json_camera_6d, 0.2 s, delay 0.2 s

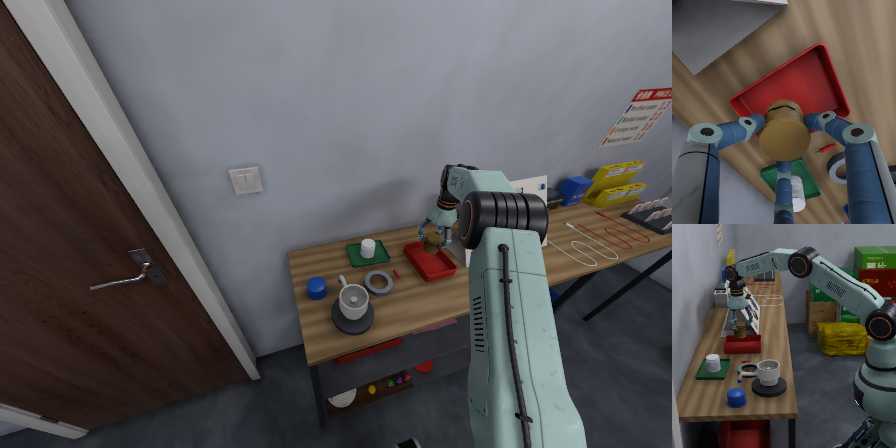R 364 58 835, 0 79 61, -69 44 -58, 49, tips 0 -32 146, 29 17 146, -29 16 146. Base. Camera 677, 0 -78 -62
{"arm": {"position": [0.364, 0.058, 0.835], "rotation": [0.726, 0.423, -0.542, -0.687, 0.442, -0.576], "gripper": 0.049, "thumb": [0.000, -0.032, 0.146], "index": [0.029, 0.017, 0.146], "middle": [-0.029, 0.016, 0.146]}, "base": [0.000, 0.000, 0.000]}

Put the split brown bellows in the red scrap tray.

{"arm": {"position": [0.365, 0.094, 0.855], "rotation": [0.727, 0.423, -0.541, -0.687, 0.444, -0.576], "gripper": 0.035, "thumb": [0.000, -0.017, 0.140], "index": [0.008, 0.005, 0.138], "middle": [-0.009, 0.005, 0.138]}, "base": [0.000, 0.000, 0.000]}
